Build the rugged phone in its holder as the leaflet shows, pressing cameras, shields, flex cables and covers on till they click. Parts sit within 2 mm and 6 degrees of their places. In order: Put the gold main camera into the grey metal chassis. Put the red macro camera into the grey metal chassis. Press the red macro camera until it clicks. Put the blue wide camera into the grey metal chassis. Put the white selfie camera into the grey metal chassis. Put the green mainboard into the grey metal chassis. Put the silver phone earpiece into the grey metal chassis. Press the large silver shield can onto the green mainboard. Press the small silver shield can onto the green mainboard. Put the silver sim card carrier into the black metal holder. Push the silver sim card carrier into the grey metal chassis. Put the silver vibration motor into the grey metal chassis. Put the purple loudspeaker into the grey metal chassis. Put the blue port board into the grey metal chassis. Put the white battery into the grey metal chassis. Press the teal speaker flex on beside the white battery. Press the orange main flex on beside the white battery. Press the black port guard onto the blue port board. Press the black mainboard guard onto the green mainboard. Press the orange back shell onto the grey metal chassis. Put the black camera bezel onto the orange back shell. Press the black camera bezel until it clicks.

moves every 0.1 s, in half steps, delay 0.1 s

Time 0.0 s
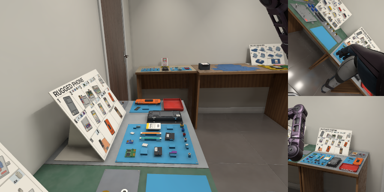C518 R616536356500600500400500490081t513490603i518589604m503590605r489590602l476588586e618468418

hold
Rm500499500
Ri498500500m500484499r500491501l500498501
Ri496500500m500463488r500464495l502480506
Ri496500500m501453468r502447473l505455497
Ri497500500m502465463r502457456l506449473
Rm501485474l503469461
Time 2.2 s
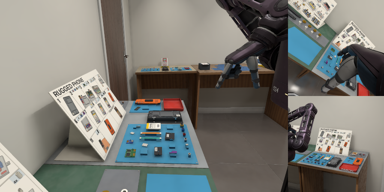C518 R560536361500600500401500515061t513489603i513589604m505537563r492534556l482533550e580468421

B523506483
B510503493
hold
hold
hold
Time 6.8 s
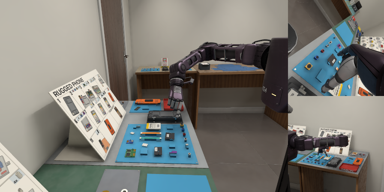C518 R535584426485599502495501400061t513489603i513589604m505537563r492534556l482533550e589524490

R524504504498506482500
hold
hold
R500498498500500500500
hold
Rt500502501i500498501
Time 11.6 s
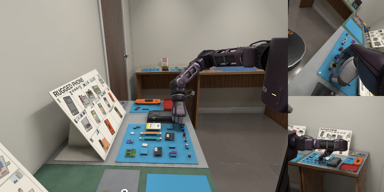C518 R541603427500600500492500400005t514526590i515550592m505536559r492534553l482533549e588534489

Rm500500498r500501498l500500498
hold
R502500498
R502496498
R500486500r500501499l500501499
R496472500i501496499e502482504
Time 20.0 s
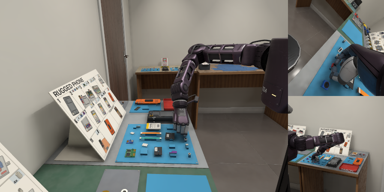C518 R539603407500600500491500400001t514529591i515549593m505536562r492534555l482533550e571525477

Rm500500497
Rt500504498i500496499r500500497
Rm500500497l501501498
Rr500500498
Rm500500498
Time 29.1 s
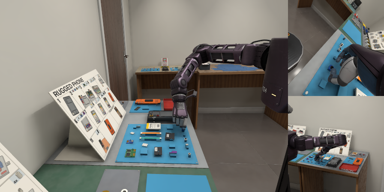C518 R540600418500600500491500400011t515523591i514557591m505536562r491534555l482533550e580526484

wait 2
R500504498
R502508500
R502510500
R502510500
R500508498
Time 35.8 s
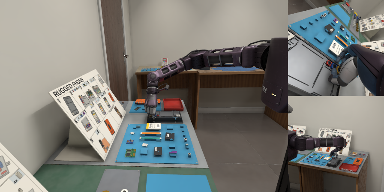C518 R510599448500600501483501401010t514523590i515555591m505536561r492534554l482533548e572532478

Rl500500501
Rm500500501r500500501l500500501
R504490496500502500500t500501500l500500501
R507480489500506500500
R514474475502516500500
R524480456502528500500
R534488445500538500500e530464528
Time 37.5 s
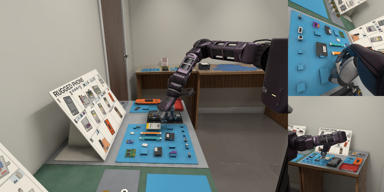C518 R525595424501600501423501437009t514524590i515555591m505536562r492534555l482533550e580521484

R523500458500544502500
R522498456500544502500
R524498456498544500500
R528500453498544500500e461522465
R530500451500542500500e450512454
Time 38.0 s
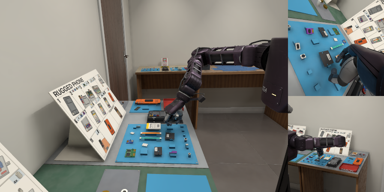C518 R530595414500600501405500469009t514524590i515555591m505536562r492534555l482533550e576531481

R532502447500542500500e439502437
R533508443500540500500e429486422
R530518449500536500500e428470410
R521530462502528500500e439466415
R512528479502518500500e459470437
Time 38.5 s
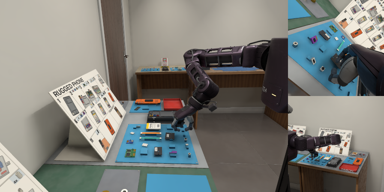C518 R537596402500600500400500502009t514524590i515555591m505536562r492534555l482533550e561530466

R505518492e477476464
Re491484487
hold
hold
hold
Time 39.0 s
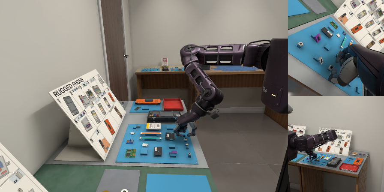C518 R538600399500600500400500510009t514524590i515555591m505536562r492534555l482533550e556525457

R502504498
R502508496e495494492
R502512496e493492489
R502510496e493490489
R502510498500500498500e498498494
Re496498498
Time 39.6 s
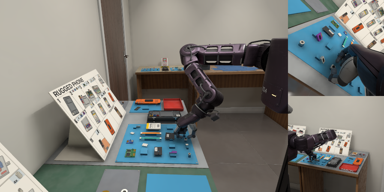C518 R538602399500600500400500510009t514524590i515555591m505536562r492534555l482533550e555524455

hold
hold
R502502498
Rt500504500i500496500
hold
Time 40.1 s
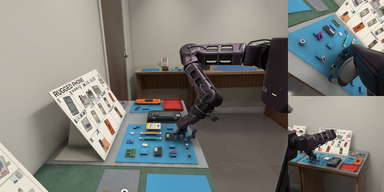C518 R538603399501600500400501509009t514524590i515555591m505536562r492534555l482533550e555524455

Ri500496500
Rt500502500i500495500
hold
Rt500502500i500495500
Rt500503500i500495500
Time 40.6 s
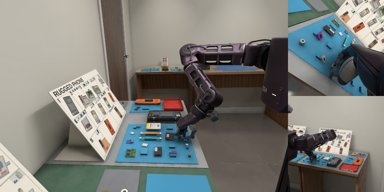C518 R539603399501600500400501509001t514528590i515548592m506536562r492534555l482533550e555524455

Rt500499500i500499500
Rt501502498i501498498m500500498r500500498l500500499
Rm500500497l500500498
Rt501504498i501496498r500500497
Rt500504499i500496499m500500497l501500498
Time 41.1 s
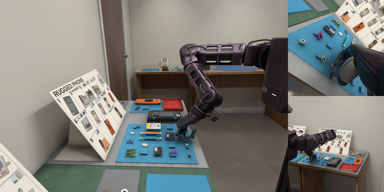C518 R539603399501600500400501509001t515528590i516547591m506536561r492534554l482533549e555524455

Rr500500498l501501498
Rm500500498r500501498
hold
hold
R500496498
R500490500
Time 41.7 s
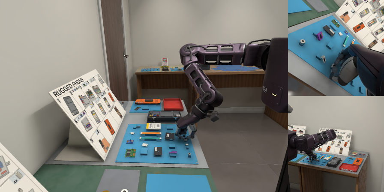C518 R538603399501600500400501509001t514528591i515547592m506536557r492535551l482534546e555524455

R500478500e502480506
R497464506e504456502
R484458523e514442519
R472460547
R458474572
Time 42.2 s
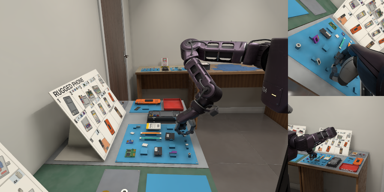C518 R537597401501600500400501509001t514528591i515547592m506536557r492535551l482534546e556517456

R445488589e557488584
R438496598e566518589
R438498600e572534590
R438498603e571538578
R438500603500500502500
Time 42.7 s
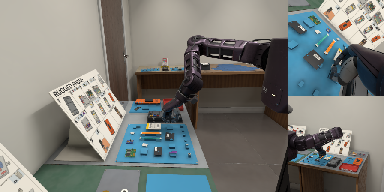C518 R525594422501600500400501509001t514528591i515547592m506536557r492535551l482534546e569516475

R438500600
R440498595e532508525
R447500585e526510520
R456504574
R466510555
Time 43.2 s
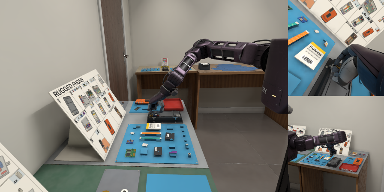C518 R510594446501600500400501509001t514528591i515547592m506536557r492535551l482534546e580520484

R477516538
R489514517
R497506506
hold
hold
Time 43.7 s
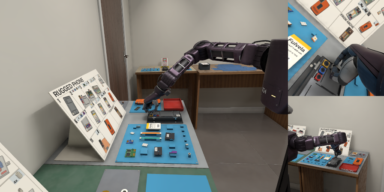C518 R505597455501600500400501509001t514528591i515547592m506536557r492535551l482534546e580522484

hold
R502500498492502501500
R500500500482504503500
R500500502474506504500
R500500502474506504500
R502502500
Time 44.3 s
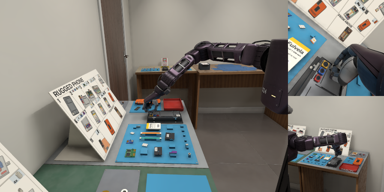C518 R505597455499600490401500511001t514528591i515547592m506536557r492535551l482534546e582523486

R502504498
R502504498
R500504498
R500506498
R502506498
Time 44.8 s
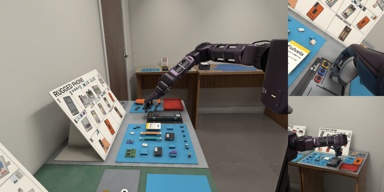C518 R505598455498599483401500513001t514528591i515547592m506536557r492535551l482534546e583524486

R502506498
R502504498
hold
R500498498t501503499i501497498m500500499
Rt500501500i500499500m500500499
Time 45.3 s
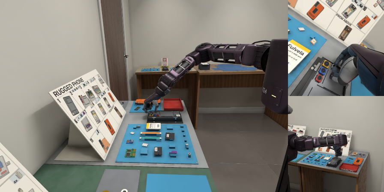C518 R505599455497599483401500513001t514528591i515546592m506536557r492535551l482534546e583525486

Rt500499500i500501500m500500501
Rt500497500i499504500m500500501
Rt500494501i499506500
Rt500497500i499506500m500500501r500500501l500500501
Rt500500499m500500502r500500502l500499502
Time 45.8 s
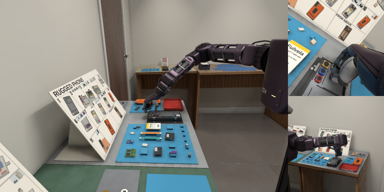C518 R505599455498599483401500513005t514525591i515550592m506536558r492535551l482534546e583525486

Rt500502499m500500504
Rr500500502l500499502
hold
Rr500500502l500500502
hold
Rm500500501
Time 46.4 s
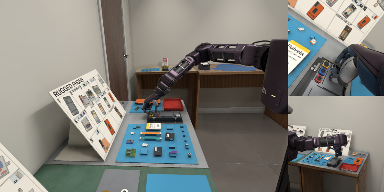C518 R505599455498599483401500513007t514525590i515554592m506536562r492534555l482533550e583525486

Rr500499501
R501492494t499489501i499512499
R499482488t497486501i498515499
R493478468500502500500t498489501
R485482445502504500500t498493500e468494479
R477490418504506500500e451498464
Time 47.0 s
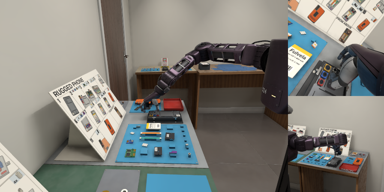C518 R504596451497599483401500514027t512513591i513568591m506536562r492534556l482533550e582524486

R471496398506510499500e436504449
R468500386508512499500t501499499e426510434
R468498382508514499500e423504420
R468498380508514499500
R468496380508514497500
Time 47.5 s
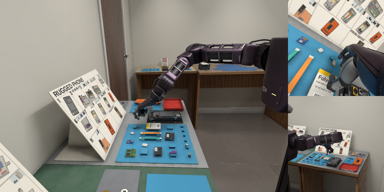C518 R496595427497599489403500523030t512510591i513569591m506536562r492534556l482533550e567524473

R468498380508514497500
R468500380510514497500e442508382
R468500382510514499500e449510374
R468498384508514499500e461510373
R473504394506512499500e474522382
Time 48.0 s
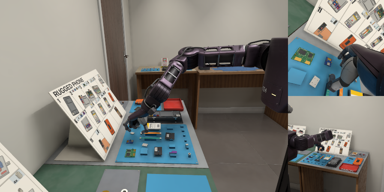C518 R488595399499600496406500534030t513510591i513569591m506536562r492534556l482533550e551526446

R476514410504508500500
R485528435504506500500e495540418
R491538461e502552448
R497534482e504548476
R500520496e503534494
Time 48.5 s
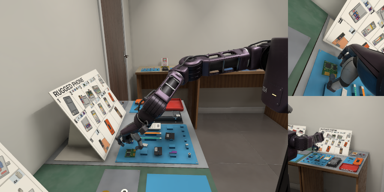C518 R483601382500600499408500540030t513510591i513569591m506536562r492534556l482533550e547534423

Re502516502
R500500500
R502502500500500500500
hold
hold
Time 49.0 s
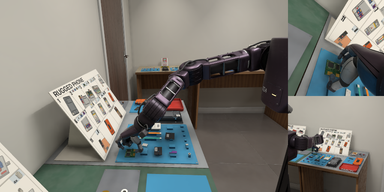C518 R483603382500600499408500540030t513510591i513569591m506536562r492534556l482533550e548539423

R502498498
hold
R502500498
R502504500
R502508500e502516500
R502510500502500500500e504520498
R502512500e504522496
R502512498e504518496
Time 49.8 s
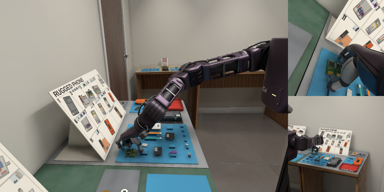C518 R483604382500600500408500540030t513510591i513569591m506536562r492534556l482533550e548541423

R502510498e504518498
R502508498e504516498
R502506500e502512498
hold
hold
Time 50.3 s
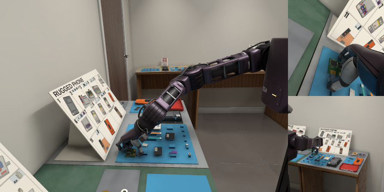C518 R483606382500600500408500540030t513510591i513569591m506536562r492534556l482533550e549545422

hold
Rt501505500i501495500
hold
hold
Rt500505500i500495501
hold
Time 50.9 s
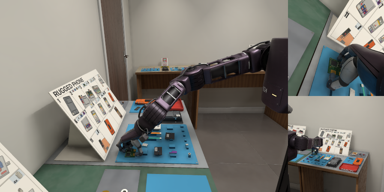C518 R483606382500600500408500540025t513513591i514564591m506536562r492534556l482533550e549545422

Rt500504500i500495500
Rt500499500i500499500
Rt500502499i500497499m500500499r500500499l500500499
Rt500505499i501494498m500500497r500500497l500500498
Rt500506499i501493498l501500498
Rm500500497r500500497l501500498
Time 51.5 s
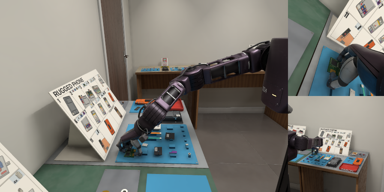C518 R483606382500600500408500540022t513515590i514562591m506536561r492534554l482533549e549545422

R502504500t500507499i501493499m500500497l501501498
Rr500500498
Rm500500497r500500498l500500498
hold
Ri501492498m500500497r500500498l500500498
R502500500
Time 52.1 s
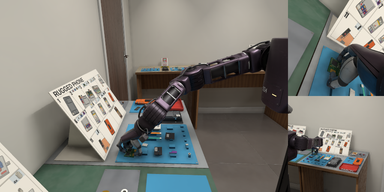C518 R483606382500600500408500540021t514515591i514562591m506536556r492533550l482533546e549545422

R502492500
R502478502m500501499r500501499l500501499
R502464504t500508498i501492498
R509452517e493460533
R515448535m500501499r499501499l500501499e492440551
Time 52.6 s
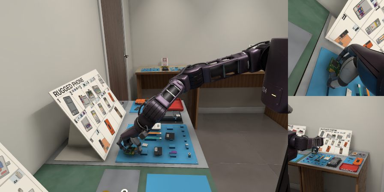C518 R483603383500600500408500540021t513515591i514561592m506537553r492534548l482534544e549543424

R525460564500502500500e498438576
R533478586e510458594
R541490601e519464603
R543496605t500507498r500501499e524464598
R543498607500502498500e534468599
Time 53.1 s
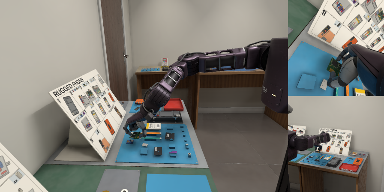C518 R489595398499600500408499540021t513516591i514561592m506538552r491535548l482535543e550532442

R543500609e542480599
R543500609e548488594
R543502605502502500500e554492590
R541498605e557488584
R541500605e563488581
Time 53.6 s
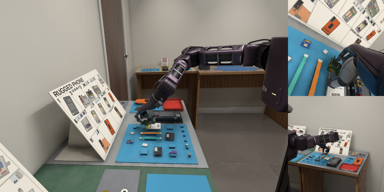C518 R499595424500600500409500541021t513516591i514561592m506538552r491536547l482535543e560527465

R539498601
R538500595500502498500
R533500584
R530502572
R523508554
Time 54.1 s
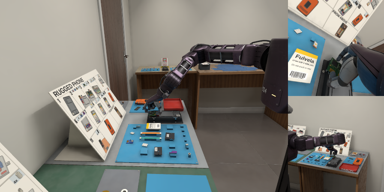C518 R509595448500600500409500542021t513516591i514561592m506538552r491536547l482535543e576525481

R517512539
R510512519
hold
hold
R500500498
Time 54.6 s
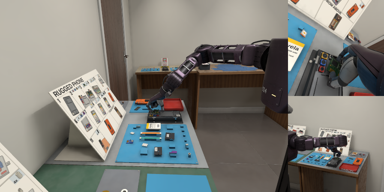C518 R512597457500600500409500542021t513516591i514561592m506538552r491536547l482535543e582526486

hold
hold
hold
R502500496500488502500
R502500496502478502500
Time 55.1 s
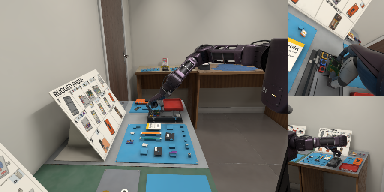C518 R512598457500600500410500543021t513516591i514561592m506538552r491536547l482535543e582527486

R504500498502470502500
R502500496502468502500
R502500496500468502500
R502502496500472502500
R502502498500482500500
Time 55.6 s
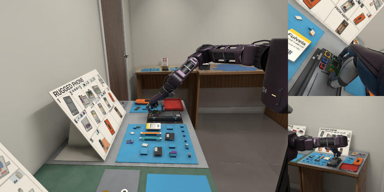C518 R512598456499600501402499521021t513516591i514561592m506538552r491536547l482535543e585527488

R502504500
R502504500500498500500
R502506498t500505499i501494498
Rt500502499i500498499
Rt500499500i500501500
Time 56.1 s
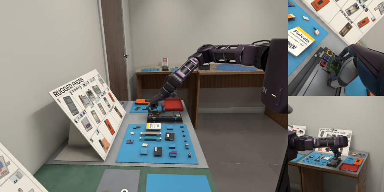C518 R512599456498600501401498513021t513516591i514561592m506538552r491536547l482535543e587527488

Rt500496500i500503500
Rt500494500i500506500
Rt499494500i499507500m500499504r500500503l500498502
Ri499506500m500498506r500499503l500499502
Rt500500499m500499507r500498506l500498505
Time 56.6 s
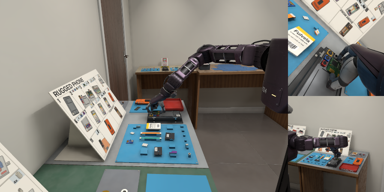C518 R512599456498600501401498513029t513511591i513566592m506538553r492536547l482535543e586527488

Ri499502500m500500505r500499504l500500503
Rm500500504r500500503l500500502
Rt500501500i500502499r500500502l501500501
Ri500501499l501500501
Rr500500502l500500501
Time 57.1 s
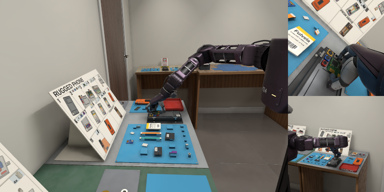C518 R512599456498600501401498513028t513511591i513568591m506536562r492534554l482533548e586527488

Rl500500501
R502492496t501510500i501489501r500500501l500499502
R503480492t501512500
R510474477496500500500i501489501
R518478454492500501500t501505500
R528486431486500501500t500495500i500498499l500500499
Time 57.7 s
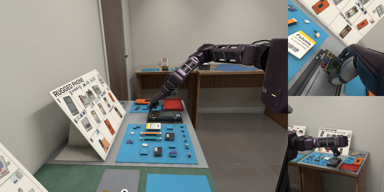C518 R513596453498600499401498513011t514522591i514557592m506536562r492534555l482532550e587526489

R535492413480500502500t500495500i501498499m500500498r500500498l501501498e494504497
R540498404474500502500t500500499i500499500m499500500r500499500l501500500
R542500398470498503500t500503500r500500501
R544502398468498501500t501504500r500500501l500500501
R543500396466500501500t500501499i500498499
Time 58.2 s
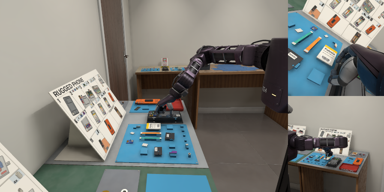C518 R522595432496598480401499513011t514522591i514555592m505536562r492534555l483532550e586528488

R543500396466500503500t500502500i500500499
R543502396466500503500t500502499i500498499r500500499l500500499e485540485
R544502400468498503500m501500498r500500498l500500498
R540502402470498503500r500500497
R537504411476500502500t500500501i500501501m500500501r500500501l500500501
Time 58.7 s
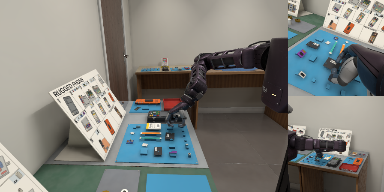C518 R532595406494589455401500513008t514525590i515553591m505536561r492534554l482533549e582538485

R532510423482500502500
R527518440486500501500
R517528460490500501500e494538480
R508528479e497524488
R503518492
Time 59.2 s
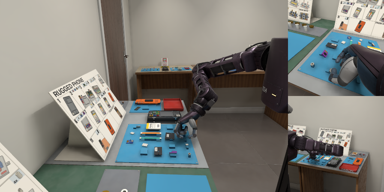C518 R537599391493582444401501513008t514524591i515555592m505536562r492534555l482533550e579550478

hold
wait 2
R500504498
R500508498500498500500
R502512498
R502512498500498498500
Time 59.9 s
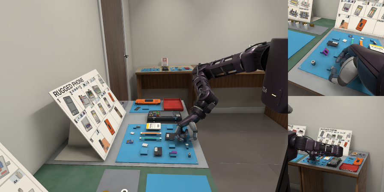C518 R538601391494582443401501512008t514524591i515555592m505536562r492534555l482533550e578552477

R502512498
R500510498
R500508498498498500500
R500506498
hold
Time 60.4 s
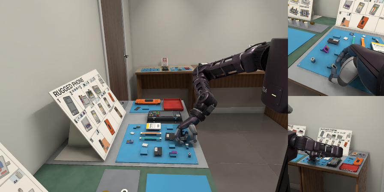C518 R538604390495582443401502511008t514524591i515555592m505536562r492534555l482533550e579553477

hold
hold
Rt500505500i500495500
hold
Ri500495500
Ri501495500
